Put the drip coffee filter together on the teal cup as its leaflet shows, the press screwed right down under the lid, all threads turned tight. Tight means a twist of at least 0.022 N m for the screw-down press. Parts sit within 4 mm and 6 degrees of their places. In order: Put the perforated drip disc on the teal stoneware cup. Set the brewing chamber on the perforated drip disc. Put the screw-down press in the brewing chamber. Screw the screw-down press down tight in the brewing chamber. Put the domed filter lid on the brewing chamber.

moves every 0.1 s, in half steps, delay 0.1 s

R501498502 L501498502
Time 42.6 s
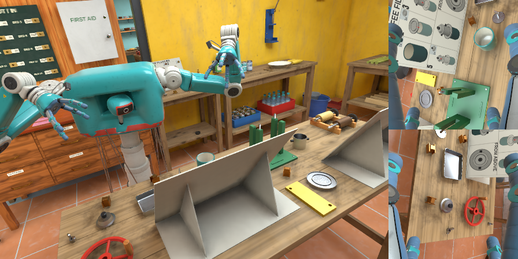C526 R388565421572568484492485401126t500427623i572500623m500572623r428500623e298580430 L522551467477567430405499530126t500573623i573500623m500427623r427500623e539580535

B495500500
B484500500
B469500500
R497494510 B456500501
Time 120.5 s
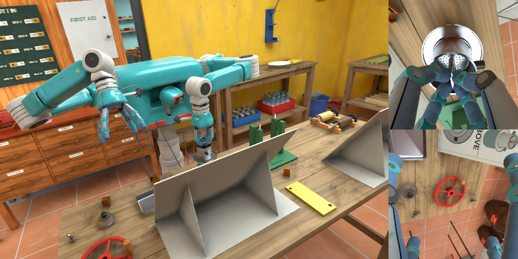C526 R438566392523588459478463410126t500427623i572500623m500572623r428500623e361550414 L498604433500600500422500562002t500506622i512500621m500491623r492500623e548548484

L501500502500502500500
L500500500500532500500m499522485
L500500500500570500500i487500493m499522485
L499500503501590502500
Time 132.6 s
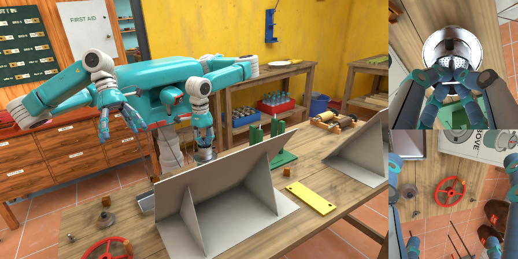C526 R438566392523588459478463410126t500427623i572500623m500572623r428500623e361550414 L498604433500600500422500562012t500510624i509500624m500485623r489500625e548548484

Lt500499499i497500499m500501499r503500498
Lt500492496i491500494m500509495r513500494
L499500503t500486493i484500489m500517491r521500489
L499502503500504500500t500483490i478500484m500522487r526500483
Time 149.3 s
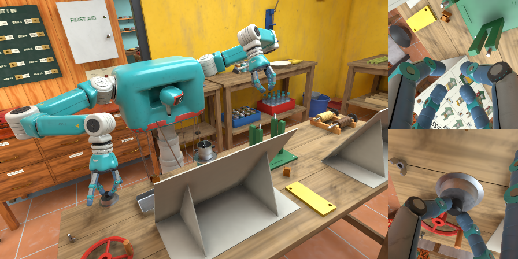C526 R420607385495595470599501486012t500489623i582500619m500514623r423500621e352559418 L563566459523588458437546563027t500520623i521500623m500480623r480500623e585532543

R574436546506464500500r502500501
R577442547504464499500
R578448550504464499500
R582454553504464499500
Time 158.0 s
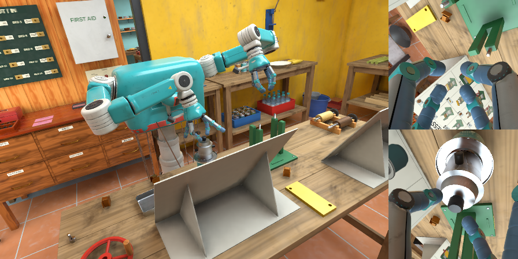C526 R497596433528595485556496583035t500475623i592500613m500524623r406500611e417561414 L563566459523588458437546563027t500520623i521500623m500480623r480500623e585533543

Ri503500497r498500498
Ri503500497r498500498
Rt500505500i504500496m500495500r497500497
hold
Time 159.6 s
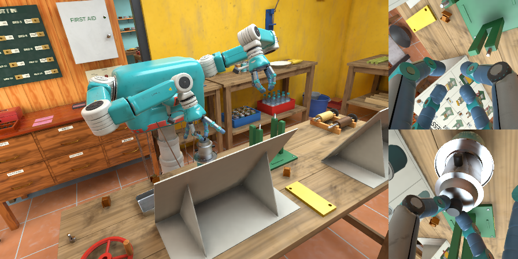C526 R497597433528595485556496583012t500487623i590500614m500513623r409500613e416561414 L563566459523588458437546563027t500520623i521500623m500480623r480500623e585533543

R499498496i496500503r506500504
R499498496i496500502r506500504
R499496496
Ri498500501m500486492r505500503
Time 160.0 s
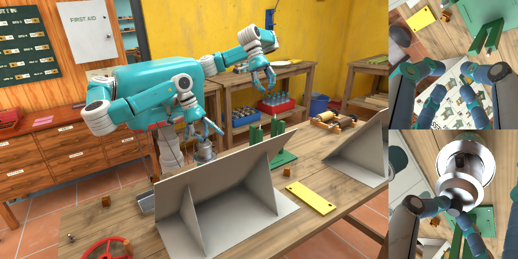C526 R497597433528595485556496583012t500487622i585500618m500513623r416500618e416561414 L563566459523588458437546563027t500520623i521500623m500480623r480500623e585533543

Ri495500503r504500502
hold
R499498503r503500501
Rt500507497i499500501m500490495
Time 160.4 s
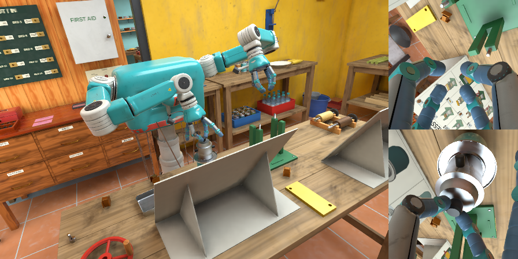C526 R497597432528595485556496583012t500487622i580500620m500513623r421500620e416561414 L563566459523588458437546563027t500520623i521500623m500480623r480500623e585533543

Rt500502499i501500499m500497499r499500500
Rt500499500i502500499m500501500
Rt500498500m500502500
Rt500497500m500503500
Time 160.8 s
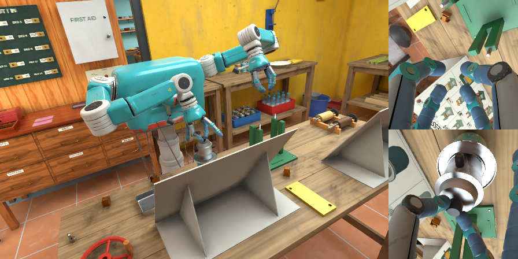C526 R497597432529595485556496583015t500486623i581500620m500514623r420500620e416561414 L563566459523588458437546563027t500520623i521500623m500480623r480500623e585533543

Rt500497500m500503500
hold
Rt500498500i506500496m500502500r493500495
Ri507500495m500502500r491500494
Ri508500495r490500494
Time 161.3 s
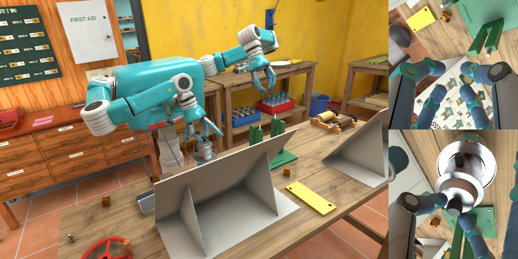C526 R497597432529595485556496583023t500482623i586500617m500518623r415500617e416561414 L563566459523588458437546563027t500520623i521500623m500480623r480500623e585533543

R498490501t500495500i508500494m500505500r490500492
R496468501499500498500t500487500i508500494m500513500r493500494
R490442506499500496500t500485500i506500495m500515500r497500497
R470426516494500490500r494500495
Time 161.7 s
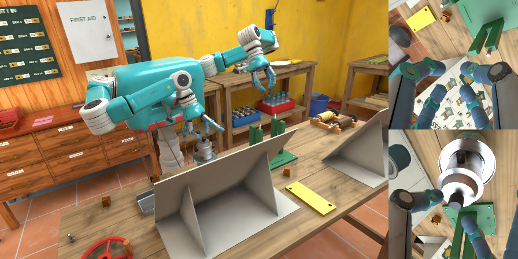C526 R496591433530594485556496583044t500471623i595500610m500528623r409500613e415558413 L563566459523588458437546563027t500520623i521500623m500480623r480500623e585533543

R452422526491500482500
R448428525491500482500
R455438522491500484500i501500499r498500498
R466454518493500488500
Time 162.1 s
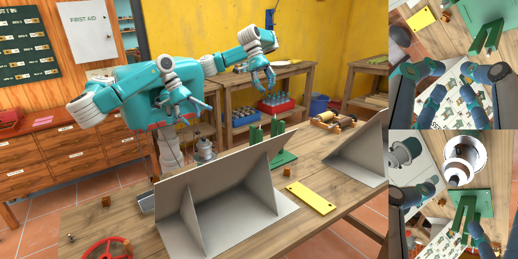C526 R486576438541588478555494583055t500466623i596500609m500534623r403500608e407551411 L563566459523588458437546563027t500520623i521500623m500480623r480500623e585533543

R477468513497500493500
R488482507
hold
hold
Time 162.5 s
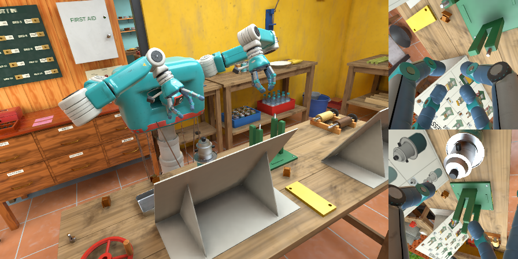C526 R483572439544587477555494583055t500466623i595500610m500534623r404500608e405549411 L563566459523588458437546563027t500520623i521500623m500480623r480500623e585533543

hold
hold
hold
hold
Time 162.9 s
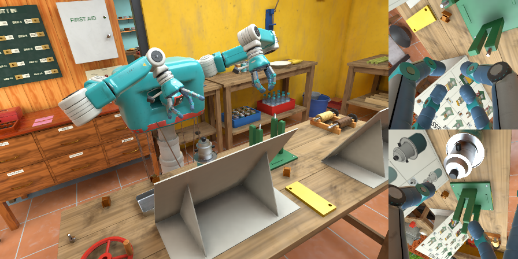C526 R483572439544587477555494583055t500466623i595500610m500534623r404500608e405549411 L563566459523588458437546563027t500520623i521500623m500480623r480500623e585533543

hold
hold
hold
hold
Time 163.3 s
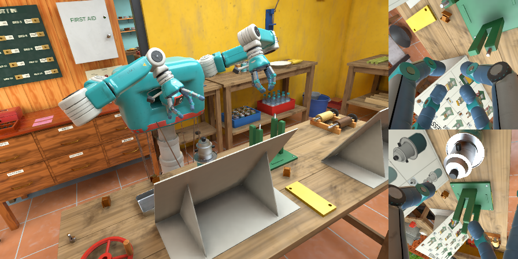C526 R483572439544587477555494583055t500466623i595500610m500534623r404500608e405549411 L563566459523588458437546563027t500520623i521500623m500480623r480500623e585533543

done
